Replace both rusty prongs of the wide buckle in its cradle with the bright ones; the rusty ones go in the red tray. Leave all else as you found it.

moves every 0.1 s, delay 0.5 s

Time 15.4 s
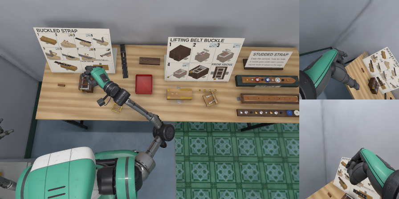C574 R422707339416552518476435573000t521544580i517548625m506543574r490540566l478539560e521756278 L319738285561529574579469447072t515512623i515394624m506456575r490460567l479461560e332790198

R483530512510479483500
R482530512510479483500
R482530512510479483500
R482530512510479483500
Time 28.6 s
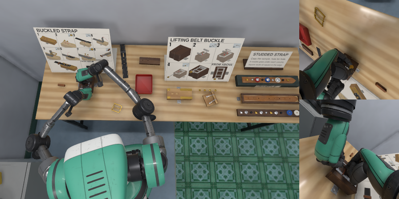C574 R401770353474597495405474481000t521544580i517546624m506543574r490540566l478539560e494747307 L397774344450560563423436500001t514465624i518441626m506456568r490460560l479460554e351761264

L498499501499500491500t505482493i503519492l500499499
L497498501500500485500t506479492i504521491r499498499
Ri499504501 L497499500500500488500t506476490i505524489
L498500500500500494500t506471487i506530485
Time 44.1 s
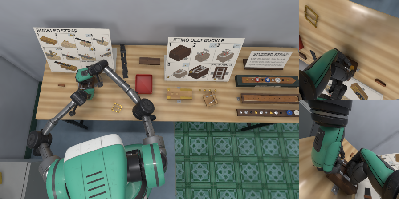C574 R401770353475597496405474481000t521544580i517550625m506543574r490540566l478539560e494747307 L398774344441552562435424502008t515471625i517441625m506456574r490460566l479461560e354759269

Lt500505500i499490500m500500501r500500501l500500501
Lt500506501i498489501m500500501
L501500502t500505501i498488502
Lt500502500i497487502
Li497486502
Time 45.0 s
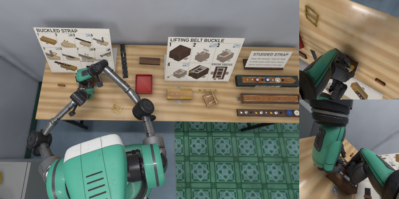C574 R401770353475597496405474481000t521544580i517550625m506543574r490540566l478539560e494747307 L398774344441552562434424501012t515475625i517439624m506456574r490460566l478461560e354759268

Li496483501
hold
Li496482501
Li496482501
Li496482502
L505502503t500497500i498490502
L505503502t500495500i499499501
L506503502i499502500
L505502501t500496500i499502500
Lt500497500i499501501
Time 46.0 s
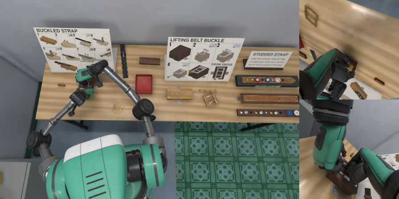C574 R401770353475597496405474481000t521544580i517550625m506543574r490540566l478539560e494747307 L397774344441552562435424501014t515474624i516434625m506456574r490460566l478461560e353759268

Lt500501500i499501501
Li500502501
L502500502t500498500i499500500
Lt501487497i501508497m500500499r500500499l501500499
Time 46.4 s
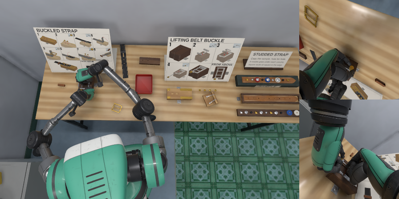C574 R401770353474597495405474481000t521544580i517550625m506543574r490540566l478539560e494747307 L398775344441552562435424501007t515471624i516440624m506456574r490460566l478461560e354759268

Lt502474491i503520491m500500497r500500497l501500497
Lt504463483i506530483
Lt503472488i505523488l500500499
Lt501493498i501506498m500500501r500500501l500500501
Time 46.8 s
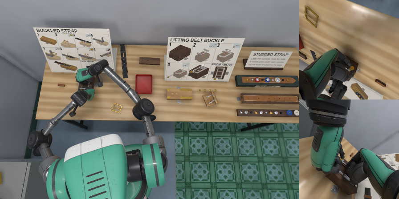C574 R401770353474597496405474481000t521544580i517550625m506543574r490540566l478539560e494747307 L398775344441552562434424501007t515472625i516442625m506456574r490460566l478461560e354759268

L501501500t501503501i500498501m500500502r500500502l500500502
Li499497500
Lt500503500i499497500
Lt500502500i499496500
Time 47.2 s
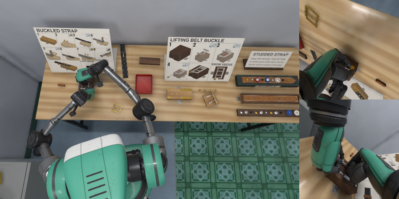C574 R401770353474597496405474481000t521544580i517550625m506543574r490540566l478539560e494747307 L398774344441552562434425501002t515468624i516445624m506456572r490460563l479461557e354759268

Lt500504500i499490501
Li499487502
Lt500501500i498486502m500500501r500500501
L501500501i498486502
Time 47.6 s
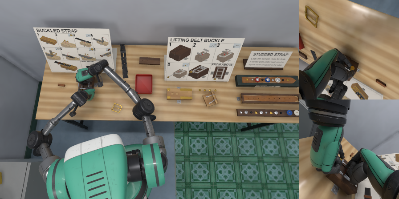C574 R401770353474597495405474481000t521544580i517550625m506543574r490540566l478539560e494747307 L399774344441552562434425501007t515472625i516444624m506456574r490460565l479461559e354759268

Li498486502
Li498487502
Li497487501
Li497487501
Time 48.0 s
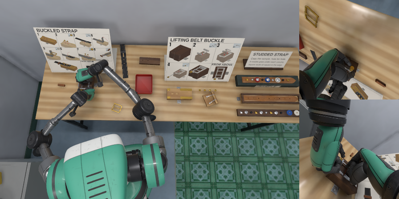C574 R401770353475597496405474481000t521544580i517550625m506543574r490540566l478539560e494747307 L398774344441552562434424501013t515475625i516438624m506456574r490460566l479461559e354759268

Li497487501
Ri499504500 Li497487501
Li497487501
Lt500495500i498495502
L502500502t500494500i499500501
Lt500494500i499502501
Lt500494500i500505500
Lt500500499i500506500
Lt500500499i500506500
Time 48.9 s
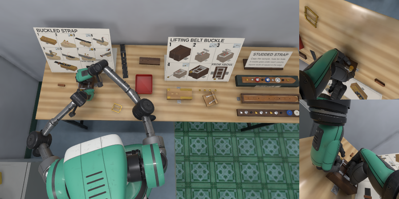C574 R401770353475597496405474481000t521544580i517550625m506543574r490540566l478539560e494747307 L398774343441552562435424501013t515474625i516434625m506456575r490460566l479461559e353759268

Lt500492498i500505498m500500499
L500500501t502478494i503515494m500500497r500500498l500500498
Lt503468488i505524488r500500497
L500500500500500498500t503472489i504522489m500500497r500500497l501500497
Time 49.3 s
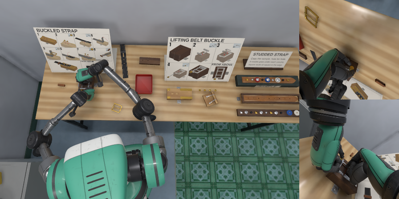C574 R401770353474597496405474481000t521544580i517551625m506543574r490540566l478539560e494747307 L398774344441552562434424501007t515470625i516439626m506456575r490460566l479461559e353759268

L499500500500500490500t503470487i505526487m500500497r500500497
L498499500500500485500t504467484i506528484m500500497r500500497l501499498
L497500500499500488500t505463481i507531482m500500497r500500497l500500498
Lt505462480i507532480m500500497r500500497l500500498
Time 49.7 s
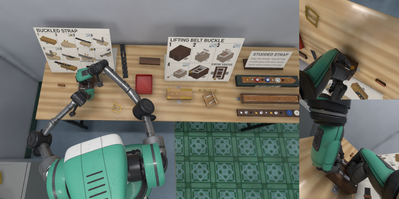C574 R401770353474597496405474481000t521544580i517551625m506543574r490540566l478539560e494747307 L398774344441552562434425501002t515467624i516443625m506456572r490460564l479461558e354759268

Lt506463481i507533480m500500497l500500498
Ri499502500 L500502501m500500497r500499497l500499498
hold
L499502501500500500500m500500497l500499498
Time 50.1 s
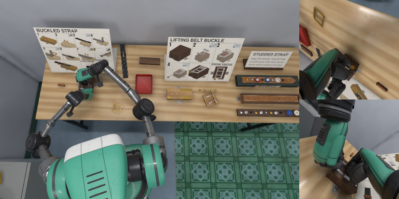C574 R401770353474597496405474481000t521544580i517551625m506543574r490540566l478539560e494747307 L398774344450560563424435501001t515465624i516444624m507456569r490460561l479460555e351761265

Li507532481r499499499
hold
L499502500499500498500
L498502500499500491500m500499500r500498499l500499500
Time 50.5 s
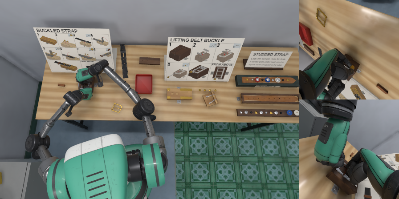C574 R401770353474597496405474481000t521544580i517550625m506543574r490540566l478539560e494747307 L398773344450560562423436501000t514465624i516444624m507456565r490459557l479459552e351761265

L496502501499500485500
L496503501499500488500
L498503501
hold
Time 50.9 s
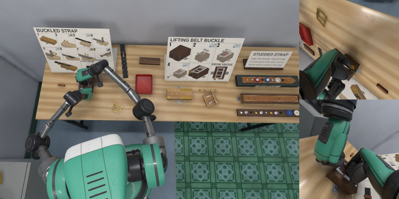C574 R401770353474597495405474481000t521544580i517550625m506543574r490540566l478539560e494747307 L398773344451561563423437501000t514465624i516444624m507456563r490459557l478459551e351761264

hold
L498504501499500492500t507464481i507531482
L497504501499500486500
L497504500499500488500
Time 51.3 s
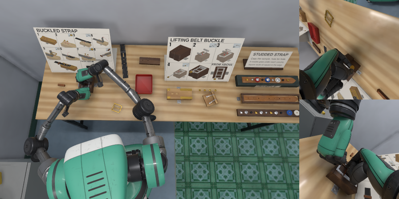C574 R401770353474597496405474481000t521544580i517550625m506543574r490540566l478539560e494747307 L398773344460567563414448501001t514465624i516444624m507455563r490457556l478458551e349762261

hold
L499505501
hold
hold
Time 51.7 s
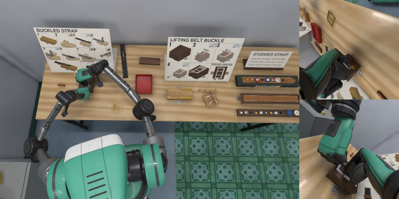C574 R401770353474597496405474481000t521544580i517550625m506543574r490540566l478539560e494747307 L398773344467571563410457501001t514465624i516444624m507455563r490457556l478458551e347763258

L498505501499500492500
L497504501499500486500
L497505501499500488500
L499505501
Ri499503500 Lt509464481
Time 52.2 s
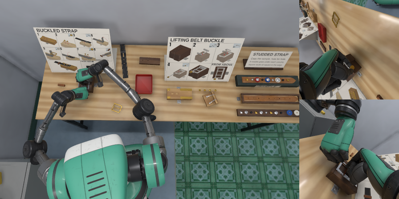C574 R401770353474597496405474481000t521544580i517550625m506543574r490540566l478539560e494747307 L397773344470572563408461501001t514465624i516444624m507455563r490457556l478458551e347763257

hold
hold
L499506500498501492500
L498505500498501486500
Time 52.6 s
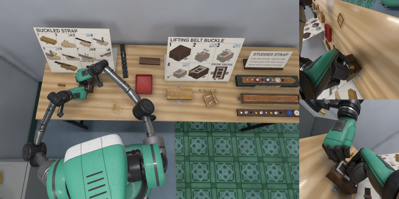C574 R401770353474597496405474481000t521544580i517550625m506543574r490540566l478539560e494747307 L397773344480575563403474501001t514465624i516443624m507455563r490457556l478458551e346765253

L498506501499500488500
L499506501
Ri499503500
Ri499504500
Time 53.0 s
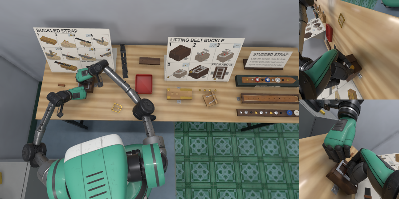C574 R401770353474597496405474481000t521544580i517550625m506543574r490540566l478539560e494747307 L397773344481575563403475501001t514465624i516444624m507455563r490457556l478458551e345765253

hold
hold
L500504501t504480493i503517493
L500503501498500498500t501500500i500501500
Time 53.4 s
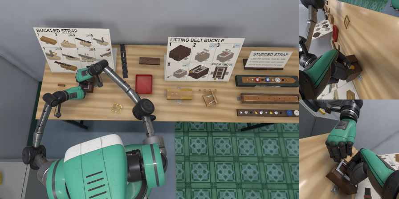C574 R401770353474597496405474481000t521544580i517550625m506543574r490540566l478539560e494747307 L397773344491577563401488501001t514465624i516444624m507455563r490457556l478458551e345767250

L498502501498500486500t500501500i500499500
L496502501499501473500e505519482
Ri500503500 L494503501499501466500
L493503501499500464500
L494505502499500464500
